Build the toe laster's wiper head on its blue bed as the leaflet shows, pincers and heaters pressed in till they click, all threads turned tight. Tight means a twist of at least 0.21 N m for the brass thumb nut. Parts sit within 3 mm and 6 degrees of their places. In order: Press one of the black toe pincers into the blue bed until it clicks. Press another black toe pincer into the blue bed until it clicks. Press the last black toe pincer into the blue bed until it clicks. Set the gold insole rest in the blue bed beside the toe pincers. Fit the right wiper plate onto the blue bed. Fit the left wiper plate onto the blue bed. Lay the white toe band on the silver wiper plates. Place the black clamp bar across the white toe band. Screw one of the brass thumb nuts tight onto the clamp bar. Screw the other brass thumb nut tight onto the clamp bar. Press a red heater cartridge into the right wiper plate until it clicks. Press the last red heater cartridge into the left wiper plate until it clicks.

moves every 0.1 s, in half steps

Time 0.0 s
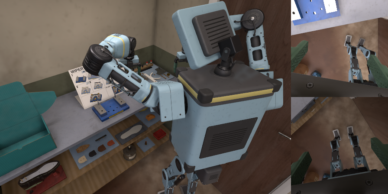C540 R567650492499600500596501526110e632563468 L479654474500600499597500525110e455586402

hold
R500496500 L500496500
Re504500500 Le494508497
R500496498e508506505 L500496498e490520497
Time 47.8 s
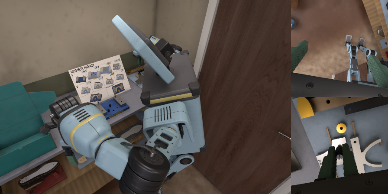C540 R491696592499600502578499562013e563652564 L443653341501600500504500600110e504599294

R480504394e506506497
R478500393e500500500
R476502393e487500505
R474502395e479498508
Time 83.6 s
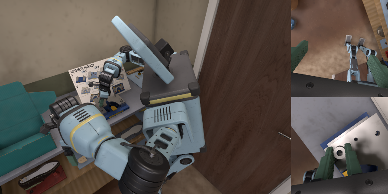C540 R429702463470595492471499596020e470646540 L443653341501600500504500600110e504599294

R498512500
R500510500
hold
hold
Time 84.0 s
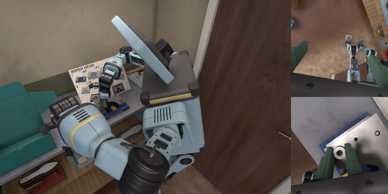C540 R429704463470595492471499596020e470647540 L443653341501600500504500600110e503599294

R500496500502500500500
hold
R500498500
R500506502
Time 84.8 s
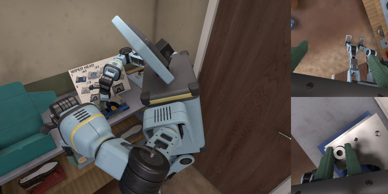C540 R429707463470595493471498596020e469649539 L443653341501600500504500600110e504599294

hold
hold
hold
R500496500
R500492500498500496500
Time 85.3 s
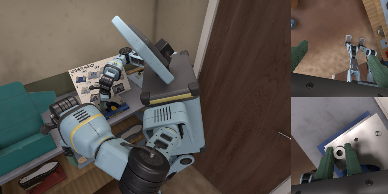C540 R429707463470595493471498596020e469649539 L443653341501600500504500600110e503599294

R500498500
R500504500
hold
R500498500
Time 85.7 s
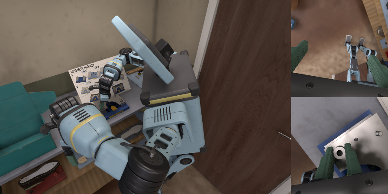C540 R429708463471595492471499596020e470649539 L443653341501600500504500600110e503599294

hold
hold
R502508500
R502518500
R500518500
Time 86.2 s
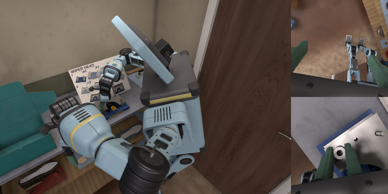C540 R429710463471595492471499596020e470651539 L443653341501600500504500600110e503599294

R500512500
R500510500
R500508500
R500504500
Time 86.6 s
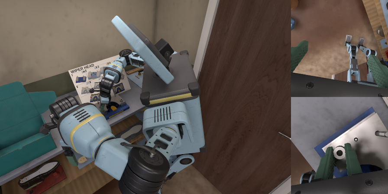C540 R429714463471595492471499596020e470652539 L443653341501600500504500600110e503599294

hold
hold
R500502500500500500511
Re500494500
hold
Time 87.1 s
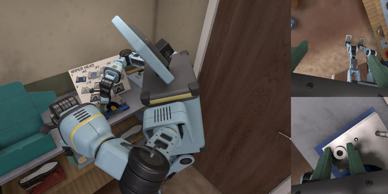C540 R429714463472595492471500596031e470652539 L443653341501600500504500600110e504599294

hold
hold
hold
R502476502
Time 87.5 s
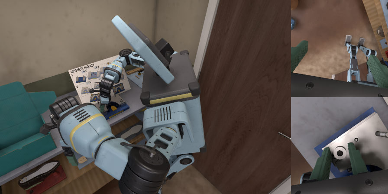C540 R429714463471595492471500596031e470652539 L443653341501600500504500600110e503599294

R500452502
R498440500
R500446500
R500466500
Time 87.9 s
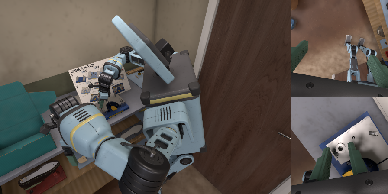C540 R429703463471595492471499596031e470647540 L443653341501600500504500600110e504599294

hold
hold
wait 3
R500502498
hold
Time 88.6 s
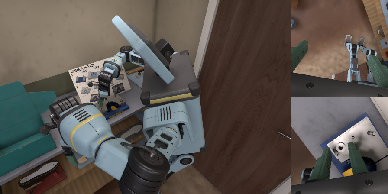C540 R429701463471595492471499596031e470646540 L443653341501600500504500600110e504599294

hold
hold
B502502500
B508508500
B517516500
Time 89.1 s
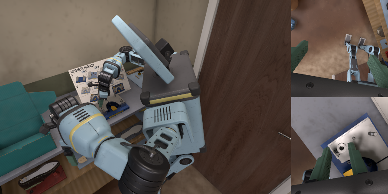C540 R428701462471595492471499596031e468646538 L442652341500600500504500600110e502599293

B526523500
B532528500
B535531500
B534530500
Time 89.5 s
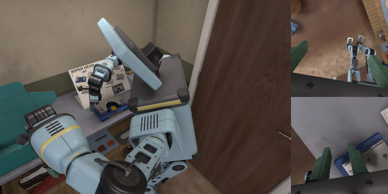C540 R414702450471595492471499596031e455646527 L428653329501600500504500600110e489599282

B530527500
B524522500
B517515500
B508507500
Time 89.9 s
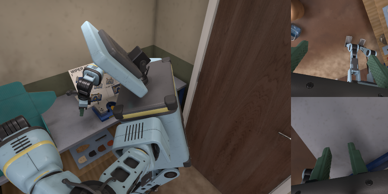C540 R402702440472596492471499596031e443646518 L416653319501600500504500600110e477599273

hold
hold
hold
hold
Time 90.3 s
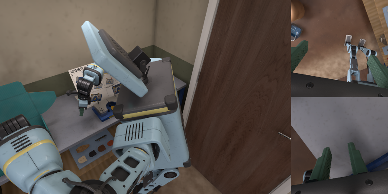C540 R403701441471595492471499596031e443646518 L417653320501600500504500600110e477599272

hold
hold
hold
R514494525498504498515
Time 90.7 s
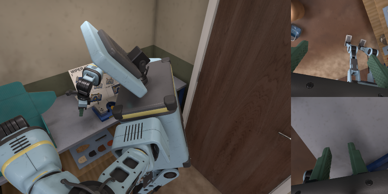C540 R403702441471595492471499596031e443646517 L417653319501600500504500600110e477599272

R527488551498510498500
R539490574498516496500
R548496587497518494500
R551500593497518494500
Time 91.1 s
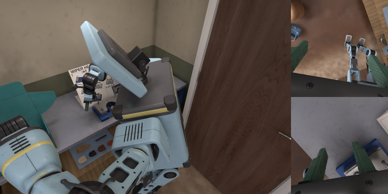C540 R410700455473596493481502598046e455646530 L417653319501600500504500600110e477599272

R551500593496518496500
R549500591497518494500
R549502591497520494500
R549502591499520494500
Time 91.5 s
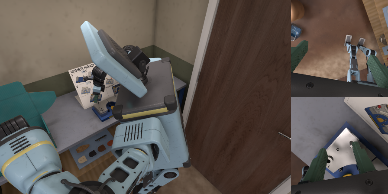C540 R420700473476597493493505600046e478645542 L417653319501600500504500600110e477599272

R549502591499518494500
R549500593498518496500
R551502593498518496500
R551502591499518494500
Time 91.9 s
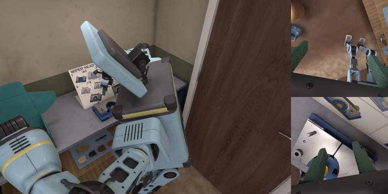C540 R433700496479598495509507599046e503643548 L417653319501600500504500600110e477599272

R553500590499520494500e606494500
R556500586499520494500
R560502586498520496500
R564502585498520496500
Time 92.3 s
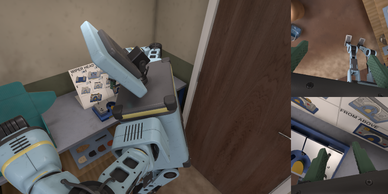C540 R445701515482598496524508597046e526641546 L417653319501600500504500600110e477599272

R564500583498518496500
R568500581499518494500e583496470
R571502577499520494500e578500467
R573502574501520494500e572496465
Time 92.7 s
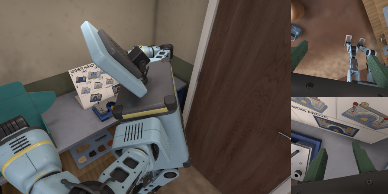C540 R460701532485599497538508592046e545640540 L417653319501600500504500600110e477599272

R575502572501520494500e568494462
R578500570500520496500e558494462
R579500570500518496500e556494461
R580502568500518496500e546494464
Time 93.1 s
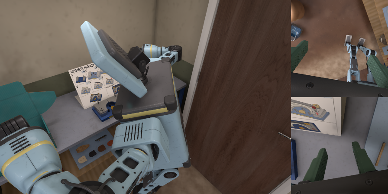C540 R477701547488599499551507586046e558639531 L417653319501600500504500600110e477599272

R580502568501520494500e539494468
R580500568501520494500e533496471
R582500568500520496500
R582502568500518496500
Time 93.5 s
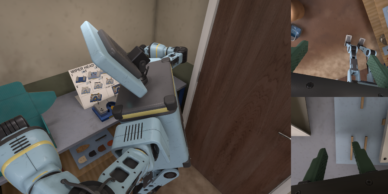C540 R495701562491600500563506577046e566638524 L417653319501600500504500600110e477599272

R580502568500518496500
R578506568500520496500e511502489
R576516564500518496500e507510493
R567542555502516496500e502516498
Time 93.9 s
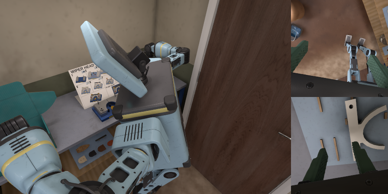C540 R512703577493600501574504568046e569638522 L417653319501600500504500600110e477599272

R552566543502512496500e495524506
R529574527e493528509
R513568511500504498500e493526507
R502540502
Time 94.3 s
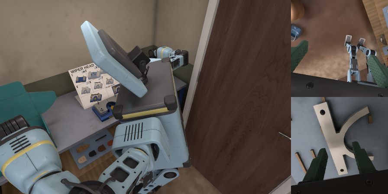C540 R520718583495600501578503563046e567644523 L417653319501600500504500600110e477598272

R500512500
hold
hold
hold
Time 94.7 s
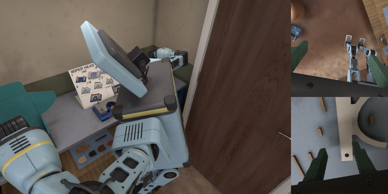C540 R520719583495600501578503562046e567644523 L417653319501600500504500600110e477599272

hold
R495502526500508498500
R491502553498514496500
R488502565499518494500
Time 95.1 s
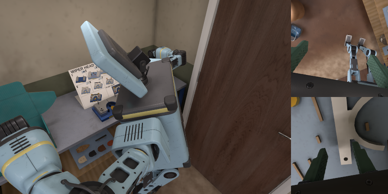C540 R519720588497600501581502558046e563644527 L417653319501600500504500600110e477599272

R490500559499518494500
R494500536
hold
hold
